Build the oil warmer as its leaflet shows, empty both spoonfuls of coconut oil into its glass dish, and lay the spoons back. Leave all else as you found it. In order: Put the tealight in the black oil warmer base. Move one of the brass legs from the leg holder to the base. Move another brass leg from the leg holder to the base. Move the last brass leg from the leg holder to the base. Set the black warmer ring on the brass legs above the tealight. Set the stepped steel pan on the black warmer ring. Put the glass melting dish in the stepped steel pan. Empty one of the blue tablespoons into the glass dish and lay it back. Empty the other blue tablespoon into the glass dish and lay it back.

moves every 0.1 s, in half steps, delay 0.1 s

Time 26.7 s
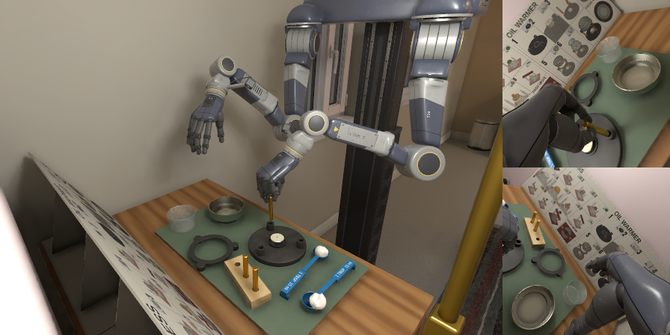C524 R470572454498600495464494407096t515488623i521606624m504606625r487607622l472604602e531574497 L511604429500600500594500535000t516464624i516443625m506455563r490457556l478459551e610578430

L501522502
L503522503
L501520502t501492498i501508498
L501512502t500497499i500503499
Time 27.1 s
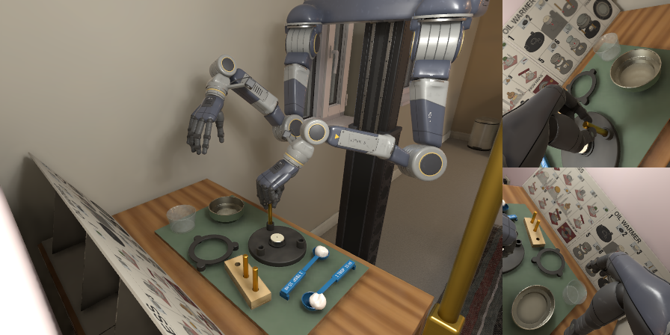C524 R470572454498600495464494407096t515488623i521606624m504606625r487607622l472604602e531574497 L511610428498600501594501535000t516464624i516443625m506455563r490457556l478459551e612579432

L503506500t500501500i500499500
Lt500502500i500498500
Lt500503500i500497500
Lt500504500i499496500
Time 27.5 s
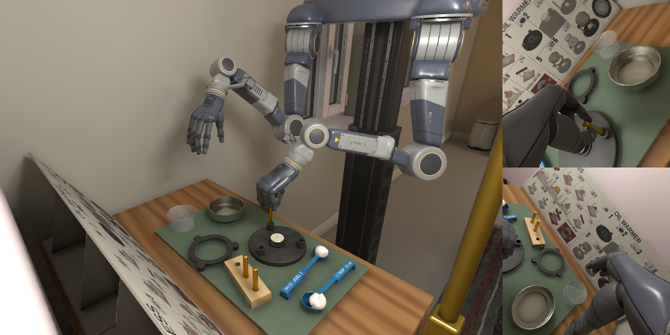C524 R470572454498600495464494407096t515488623i521606624m504606625r487607622l472604602e531574497 L511611428498600501594502535003t515466624i516441626m506455563r490457556l478459551e613579433

Lt500504500i499495500m500501505r500502504l500500503
Lm500501504r500501503l500501503
Lm500501507r500502507l501502506
L501496502r500501504l500501503
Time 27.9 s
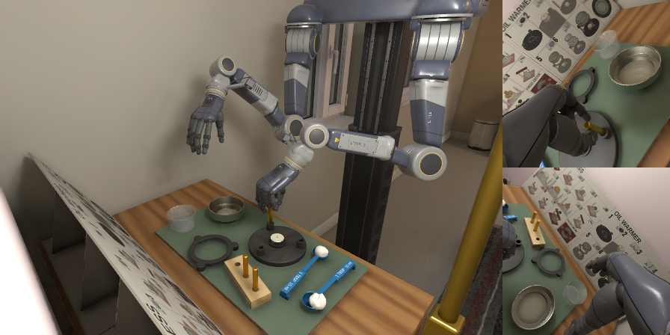C524 R470572454498600495464494407096t515488623i521606624m504606625r487607622l472604602e531574497 L511612428498600501594502535009t515471624i515436626m506456566r490458559l478459553e613579433

L501482502m500499504r500500504l500500503
L502468496t500504501i500496500m500500502r500500502l500500502
L496466467500498500500m500500502r500500502
L488472437500494500500t500503500m500500502r500500502
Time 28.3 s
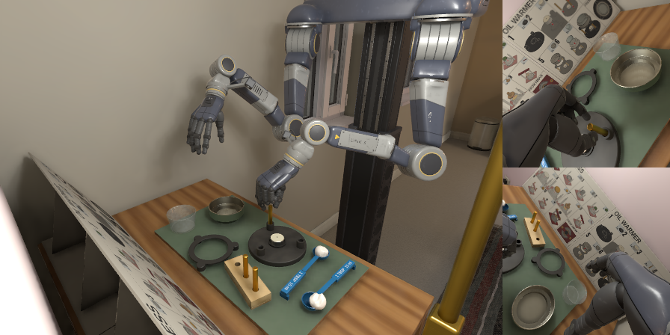C524 R470572454498600495464494407096t515488623i521606624m504606625r487607622l472604602e531574497 L511608428498600500594502535011t515472624i515434626m506456571r490459564l478460558e612579431

L485484411500492500500m500500502r500500502l501500501
L482494398499490498500m500500502r500501501
L482496395499488498500
L482496395500490500500e479472447
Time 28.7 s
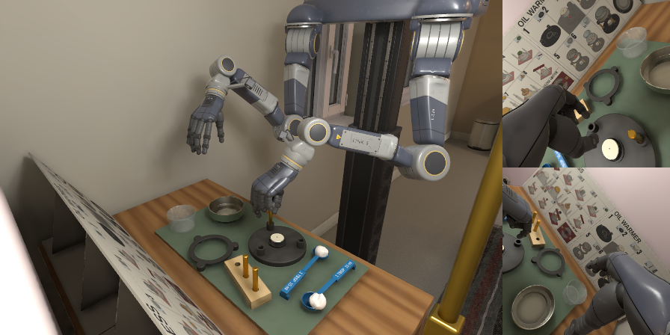C524 R470572454498600495464494407096t515488623i521606624m504606625r487607622l472604602e531574497 L508605410499600500591501541015t515474624i515431626m506456574r490459566l479460559e608575422

L482498395500490500500e477468448
L483498396500490500500l500501501e476466452
L484496401500490500500
L485496408498490501500
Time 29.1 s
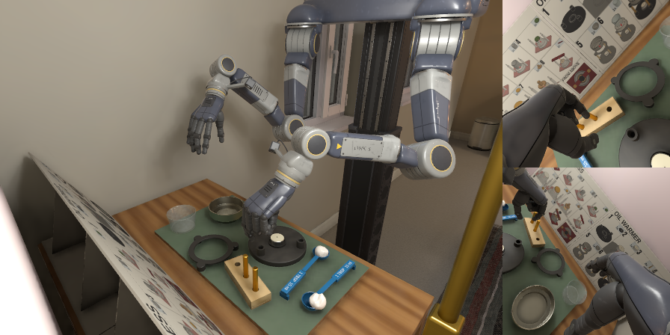C524 R470572454498600495464494407096t515488623i521606624m504606625r487607622l472604602e531574497 L503604387500600501588500548016t515474624i515431626m506456574r490460566l479461559e603569411

L488498429498492501500
L494500455
L497500481497498500500
L500498497
